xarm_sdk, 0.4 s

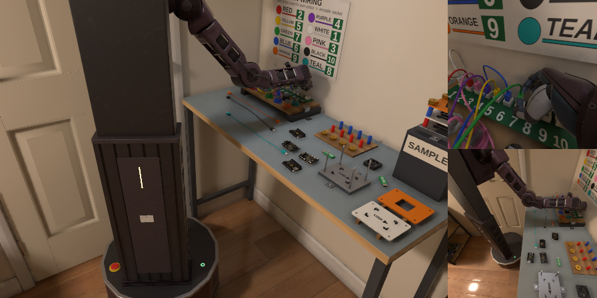R 370 -618 874, 57 27 -77, 53 -84 10, 3, tips 15 27 91, 17 48 92, 6 38 52, -9 36 46, -19 35 43. Base. Camera -1058 -228 1446, 85 -4 -53, -4 -100 1
arm.set_servo_cartesian([369.8, -617.7, 873.9, 172.9, -38.9, 36.8])
arm.set_gripper_position(32)
arm.move_thumb(15.3, 27.5, 90.5)
arm.move_index(16.9, 48.3, 92.4)
arm.move_middle(5.5, 37.9, 52.3)
arm.move_ring(-9.0, 36.4, 46.4)
arm.move_little(-19.0, 34.8, 42.8)
base.move(0.0, 0.0, 0.0)

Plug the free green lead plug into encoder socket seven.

arm.set_servo_cartesian([370.1, -617.9, 868.7, 171.9, -38.3, 38.5])
arm.set_gripper_position(0)
arm.move_thumb(16.5, 37.1, 86.4)
arm.move_index(17.1, 38.6, 86.6)
arm.move_middle(5.5, 38.0, 51.9)
arm.move_ring(-9.2, 36.6, 46.2)
arm.move_little(-18.6, 34.7, 43.0)
base.move(-0.1, 0.0, 0.0)
